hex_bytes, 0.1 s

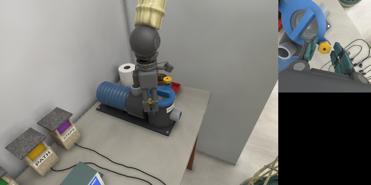R -3 405 454, 0 100 1, -3 1 -100, 51. Base. Camera 596, -7 62 78, 99 11 0

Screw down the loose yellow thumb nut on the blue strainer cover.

8007FD7FB800800800E44800800800
